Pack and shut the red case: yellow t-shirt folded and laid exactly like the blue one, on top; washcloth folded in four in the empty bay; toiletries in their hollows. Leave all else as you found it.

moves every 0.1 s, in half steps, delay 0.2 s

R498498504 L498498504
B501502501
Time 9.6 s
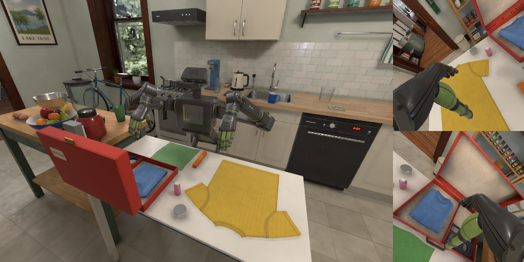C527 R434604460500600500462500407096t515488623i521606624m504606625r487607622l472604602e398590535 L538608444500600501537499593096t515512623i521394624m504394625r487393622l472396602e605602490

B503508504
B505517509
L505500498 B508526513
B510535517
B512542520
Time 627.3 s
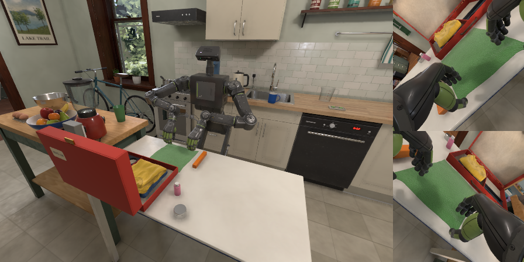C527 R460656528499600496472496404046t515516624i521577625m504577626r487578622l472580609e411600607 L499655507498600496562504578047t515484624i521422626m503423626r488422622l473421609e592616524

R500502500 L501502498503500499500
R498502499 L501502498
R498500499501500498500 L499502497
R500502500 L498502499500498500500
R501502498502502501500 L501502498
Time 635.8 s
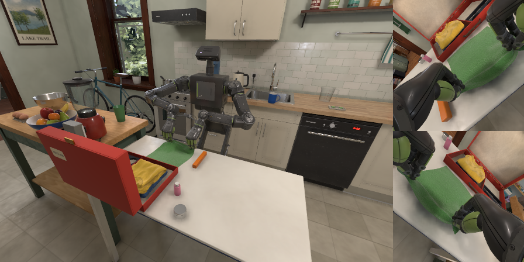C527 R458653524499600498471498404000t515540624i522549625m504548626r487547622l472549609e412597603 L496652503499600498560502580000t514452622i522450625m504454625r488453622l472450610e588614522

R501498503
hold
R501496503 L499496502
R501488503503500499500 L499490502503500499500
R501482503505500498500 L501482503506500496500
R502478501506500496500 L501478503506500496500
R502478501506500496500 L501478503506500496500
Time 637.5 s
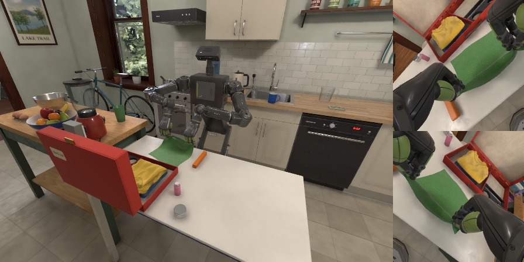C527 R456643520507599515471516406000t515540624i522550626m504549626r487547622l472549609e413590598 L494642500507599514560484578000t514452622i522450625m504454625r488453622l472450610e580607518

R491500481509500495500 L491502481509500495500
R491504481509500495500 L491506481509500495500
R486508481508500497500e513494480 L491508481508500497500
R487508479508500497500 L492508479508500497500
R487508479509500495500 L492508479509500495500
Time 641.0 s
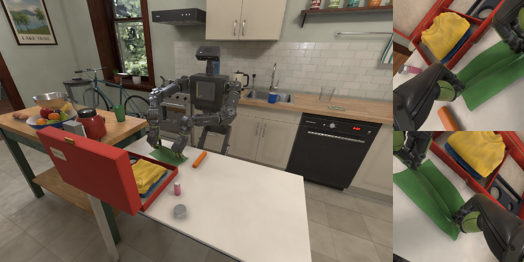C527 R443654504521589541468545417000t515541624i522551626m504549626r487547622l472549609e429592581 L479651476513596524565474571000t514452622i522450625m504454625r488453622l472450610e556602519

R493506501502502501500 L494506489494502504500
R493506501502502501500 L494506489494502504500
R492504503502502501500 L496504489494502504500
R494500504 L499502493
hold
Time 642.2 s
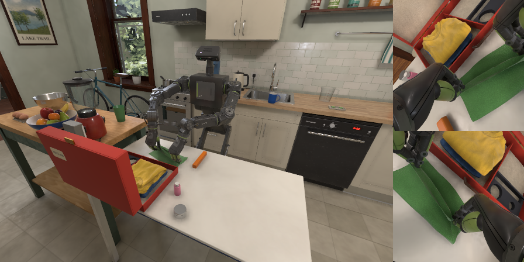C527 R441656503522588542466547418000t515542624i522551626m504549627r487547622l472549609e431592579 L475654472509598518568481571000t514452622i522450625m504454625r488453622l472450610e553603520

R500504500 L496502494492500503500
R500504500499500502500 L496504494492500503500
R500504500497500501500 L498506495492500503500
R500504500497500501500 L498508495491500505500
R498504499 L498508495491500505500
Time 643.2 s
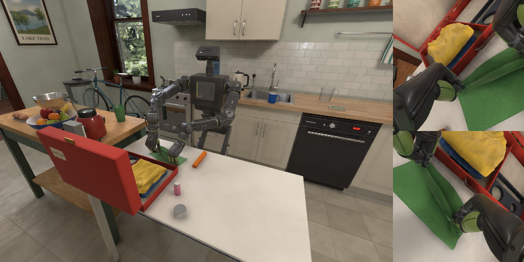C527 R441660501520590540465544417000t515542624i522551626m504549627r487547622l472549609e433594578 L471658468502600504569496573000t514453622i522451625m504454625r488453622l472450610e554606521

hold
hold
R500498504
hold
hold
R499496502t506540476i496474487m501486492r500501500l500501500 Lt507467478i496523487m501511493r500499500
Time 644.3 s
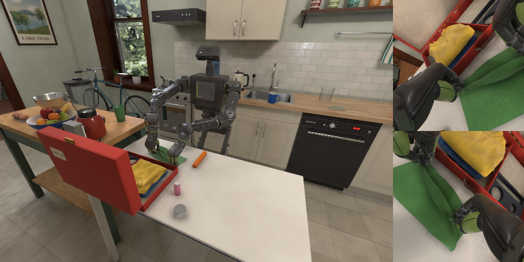C527 R440660500520590539465544417000t514542623i522555626m504555625r487559623l471560610e433594578 L471658468501600501569498573000t515453621i522446625m504448624r487444622l471442610e556606521

R500494496t500495500i500504500m500504500 L505494504m500496500r500496500l501499499
R500494496 L504494506i499499500m500499500
R499494497i500499500 L504492506r500499500
R499494497i500499500 L503492503
L502492501
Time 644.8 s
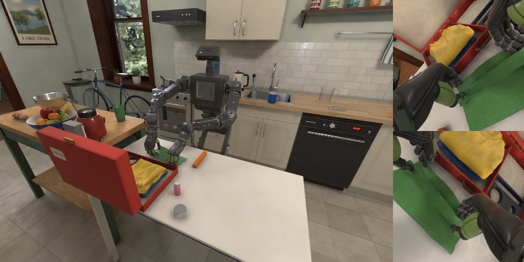C527 R440659499520590539465544417027t515526624i521568626m504568625r488568622l472570609e435593577 L472657469501600501569499573020t515470624i521436625m504435625r487435622l473433610e557607520

L500492500
hold
hold
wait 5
R499488502 L503486503
R498478499 L502476505
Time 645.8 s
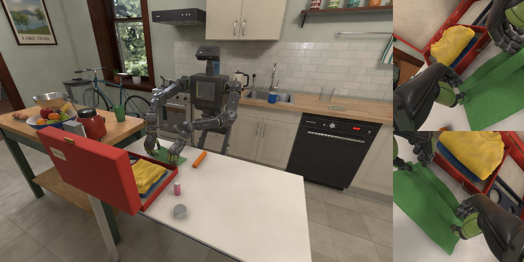C527 R439659498520590539465544417027t515526624i521567626m504568626r488568622l472570609e436593576 L472656469501600501569498573020t515471624i521436625m504435626r487435622l473433610e557606520

R499472497 L503470503
R499474497 L503470503
R499474497 L501470503
R499474497 L500472504
R497474497 L503472503
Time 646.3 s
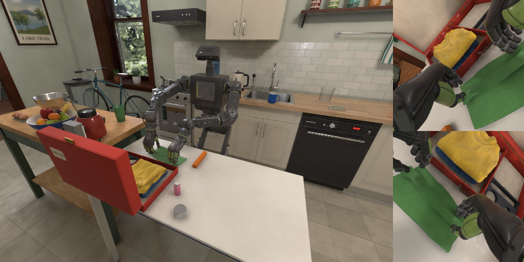C527 R439655497520590539465544417027t515526624i521567626m504568626r488568622l472570609e436591575 L473652469501600501569499573020t515471624i521436625m504435626r487435622l473433610e558604519

R497476497 L503474503
R500484500 L501482503
hold
hold
hold
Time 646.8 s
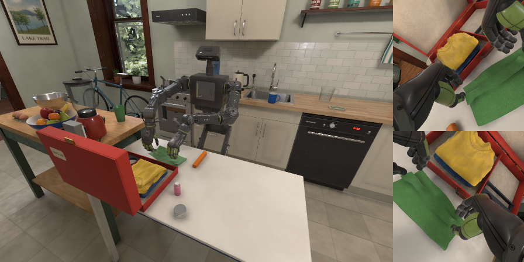C527 R438649496520590539465544417027t515526624i521567626m504568626r488568622l472570609e437588574 L473645469501600501569499573020t515471624i521436625m504435626r487435622l473433610e559602518

R506486511492490499500t500491500i500510500m500510500r500510500l500510500 L516484503t500512500i500488500m500488500r500489500l500489500
R513474521482482496500e441500544 L531468503t500520500i500480500m500483500r500481500l500482500
R514468528478480495500t500492500e435498554 L538462503m500483500
R516468529478480495500 L537462505499500502500
R515470526478480495500 L538464503r500497500l500496499
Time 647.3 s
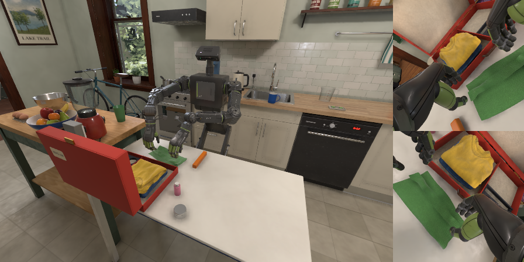C527 R439646498519593533473537411043t515518624i521576626m504576626r488577622l472578609e430588579 L477641469501600501569499573048t515484625i521421626m504422626r487421622l472419610e562602517

R514472523478480495500 L537464501
R514472523478478495500 L536464503498500499500
R516474524478478495500 L537466505
R523482523477478497500 L535472509
R528496521479476497500 L536478513
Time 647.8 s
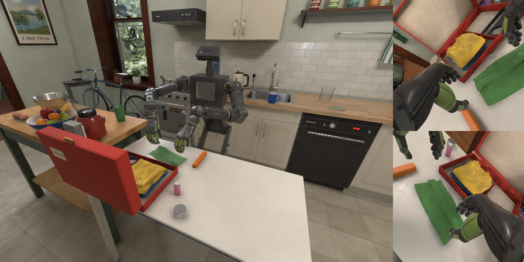C527 R443639503518597517493518402046t515516624i521577626m504578626r488578622l472579609e417589592 L486632470500600500569500573060t515491624i521416625m504416626r487416622l472413609e572599515

R531502520478474499500 L536482518502502501500e536492498
R531502518478474499500 L536482518
R531502518478474499500 L536482518500502500500
R532504521478474499500 L536484518500502500500
R531504520478474499500 L536484518500502500500
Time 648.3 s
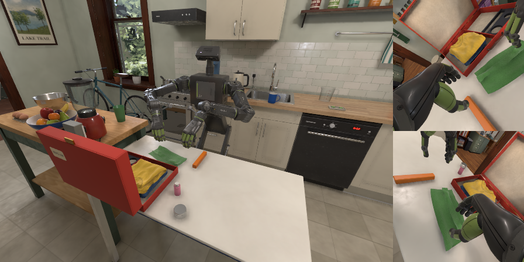C527 R451638508517599501517498401046t515516624i521577626m504578626r488578622l472579609e412593602 L496626474500600500569500572060t515491624i521416625m504416626r487416622l472413609e582598514

R531502520478472499500 L536482518500502500500
R531502520478474499500 L534482517500502500500
R531502520478474499500 L534482517500502500500
R529504519478474499500e496514518 L536482518500504500500
R531504518478474499500 L535482520
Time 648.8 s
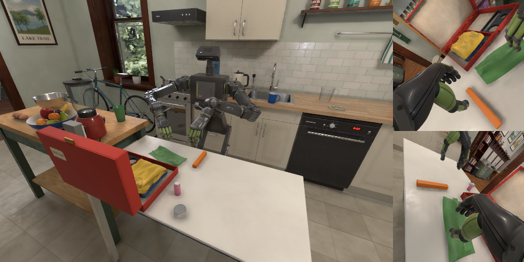C527 R459640512519597485541478411046t515516624i521577626m504578626r488578622l472579609e410599609 L505622478500600500571500571060t515491624i521416625m504416626r487416622l472413609e592597516

R531504518478474501500 L536482518
R530502517478474501500 L534482517501502498500
R529504519478474499500 L534484517
R529504519478474499500 L536482518500502500500
R529504519478474499500 L535482520
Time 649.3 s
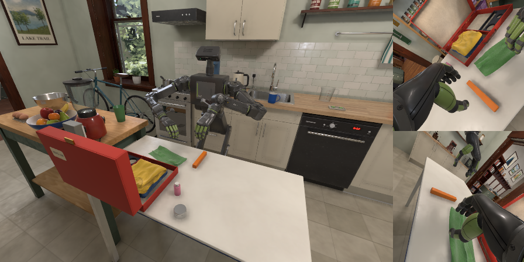C527 R467641516525593471561462430046t515516624i521577626m504578626r488578622l472579609e410604614 L515618483500600500572500569060t515491624i521416625m504416626r487416622l472413609e601595517

R528502516478474499500 L531484518502502501500
R518502510487484501500 L519490511
R507500505
hold
L499498502
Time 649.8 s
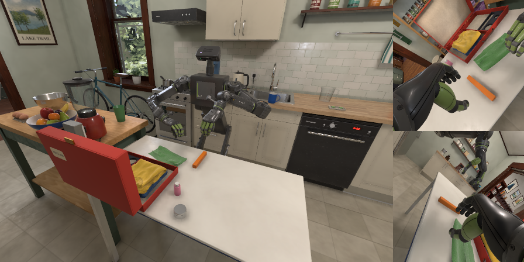C527 R474642519532587463572452450046t515516624i521577626m504578626r488578622l472579609e412612617 L522615486500600500573500568060t515491624i521416625m504416626r487416622l472413609e609594520

hold
hold
B503500500
B513500500
B527500500
B538500500
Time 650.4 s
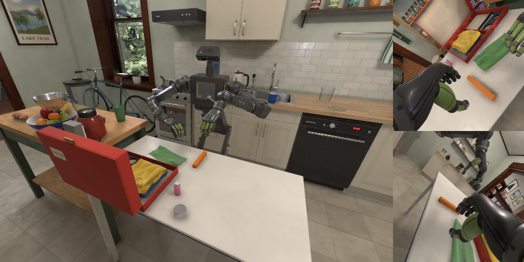C527 R474642519532587463572452450046t515516624i521577626m504578626r488578622l472579609e412612617 L522615486500600500573500568060t515491624i521416625m504416626r487416622l472413609e609593520

B544501500
B545501500
B539500500
B529500500
B515500500
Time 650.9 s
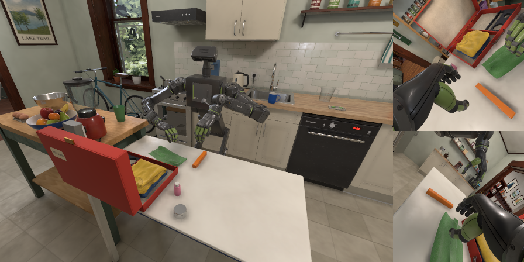C527 R465642501532587463572452450046t515516624i521577626m504578626r488578622l472579609e404612599 L513616468500600501573500568060t515491624i521416625m504416626r487416622l472413609e600594502

hold
hold
hold
hold
hold
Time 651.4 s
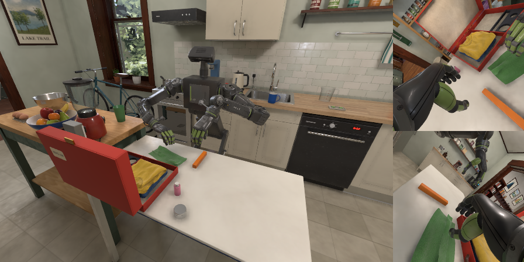C527 R462641495532587462572452450046t515516624i521577626m504578626r488578622l472579609e400611593 L510615462500600500573500568060t515491624i521416625m504416626r487416622l472413609e598593495

hold
hold
hold
hold
R501500503
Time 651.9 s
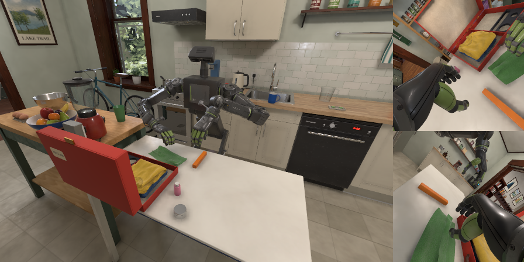C527 R461642494532587463572452450046t515516624i521577626m504578626r488578622l472579609e400612592 L509615461500600501573500568060t515491624i521416625m504416626r487416622l472413609e597594495

R500516500
R503532499
R503538499
R504538502
R504538502
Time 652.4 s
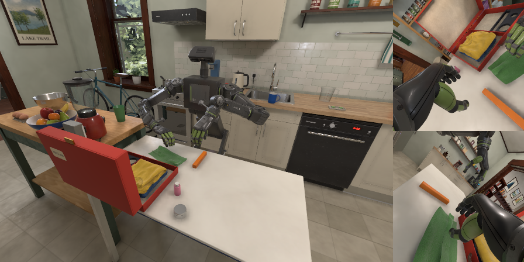C527 R462646494532587463572452450046t515516624i521577626m504578626r488578622l472579609e401613592 L510615461500600500573500568060t515491624i521416625m504416626r487416622l472413609e597593495

R502536501
R500526500
R496514498
R495508496
R495506496
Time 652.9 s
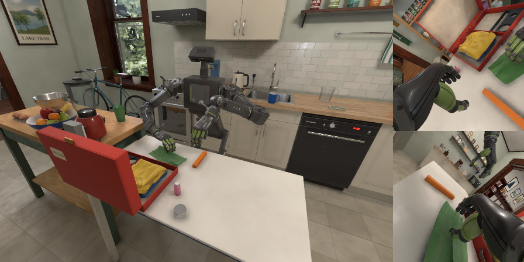C527 R462655494532587463572452450046t515516624i521577626m504578626r488578622l472579609e404619593 L510615462500600500573500568060t515491624i521416625m504416626r487416622l472413609e597593495

R494502493
R491500490
R490498489
R490496489
R490496489
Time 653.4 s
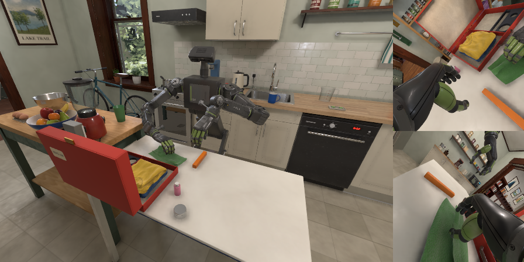C527 R461657492532587463572452450046t515516624i521577626m504578626r488578622l472579609e406620591 L510615461500600500573500568060t515491624i521416625m504416626r487416622l472413609e597593495

R490498487
R490498487
R490498489
R488498488e501494487
R490498489
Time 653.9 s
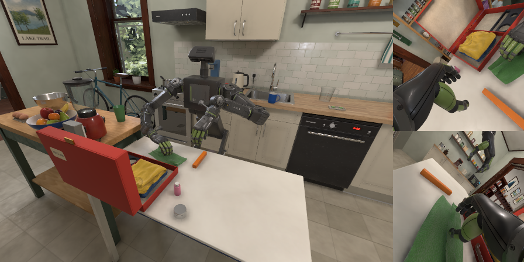C527 R458657488532587463572452450046t515516624i521577626m504578626r488578622l472579609e407620588 L510615461500600500573500568060t515491624i521416625m504416626r487416622l472413609e597593495

R490496489
R490498489
R490498489
R490498489
R490498487
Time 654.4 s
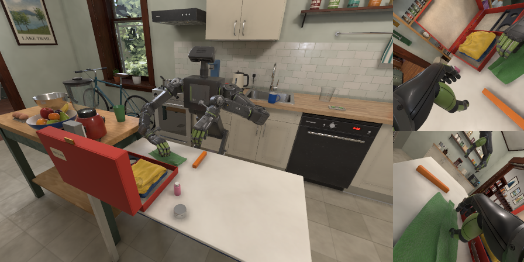C527 R455657484532587463572452450046t515516624i521577626m504578626r488578622l472579609e408619585 L510615461500600500573500568060t515491624i521416625m504416626r487416622l472413609e597594495

R490498487
R488498488
R490496489
R491492490
R492488492
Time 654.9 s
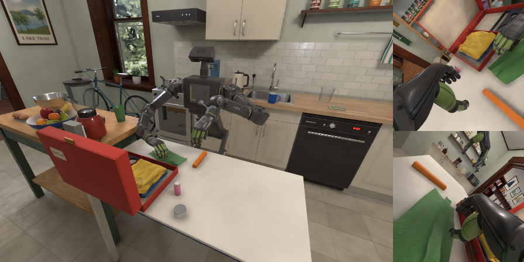C527 R452657481532587463572452450046t515516624i521577626m504578626r488578622l472579609e409619582 L510615461500600500573500568060t515491624i521416625m504416626r487416622l472413609e597594495

R492488494
R492490494
hold
R500494500
hold
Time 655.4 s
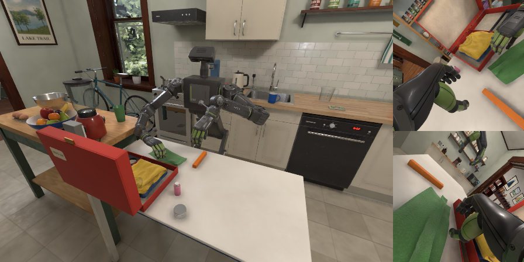C527 R450656478532587463572452450046t515516624i521577626m504578626r488578622l472579609e410618579 L510615461500600500573500568060t515491624i521416625m504416626r487416622l472413609e597594495

hold
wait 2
R499500502
hold
R499498502
hold
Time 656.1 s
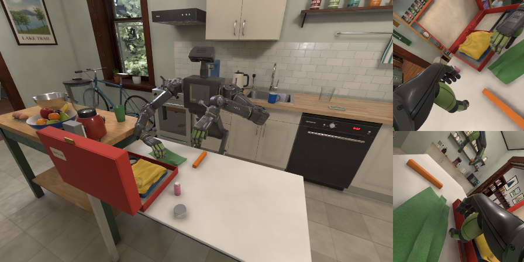C527 R449655477532587463572452450046t515516624i521577626m504578626r488578622l472579609e410618579 L510615461500600500573500568060t515491624i521416625m504416626r487416622l472413609e597594495

hold
R497490521
R493480541
R491476551
R491480551e472488544
R492488549
R493496547
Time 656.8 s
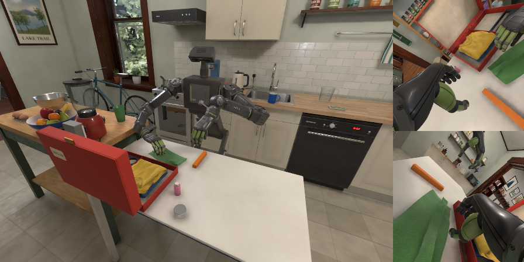C527 R448652484532587463572452450046t515516624i521577626m504578626r488578622l472579609e406617586 L510615461500600500573500568060t515491624i521416625m504416626r487416622l472413609e597594495

R494500548
R494502548
R493500547
R493500547
R493502547
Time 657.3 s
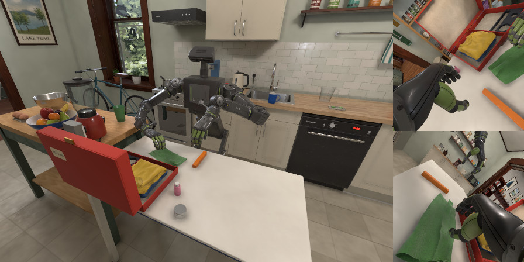C527 R446651497532587463572452450046t515516624i521577626m504578626r488578622l472579609e401616598 L510615461500600500573500568060t515491624i521416625m504416626r487416622l472413609e597594495

R494502543
R496508529
R499516513
R499520502
R499520502
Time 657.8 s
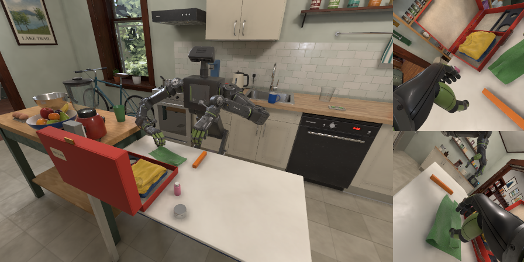C527 R444652507532587463572452450046t515516624i521577626m504578626r488578622l472579609e398615608 L510615462500600500573500568060t515491624i521416625m504416626r487416622l472413609e597594495

R496514498e502502495
R494506493
R493502490
R495502491
R494500489
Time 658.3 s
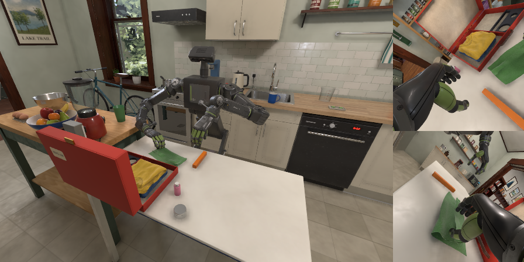C527 R443657507532587463572452450046t515516624i521577626m504578626r488578622l472579609e399617608 L509615462500600500573500568060t515491624i521416625m504416626r487416622l472413609e597593495

R492498488
R490498489
R491498490
R492498488
R492498488
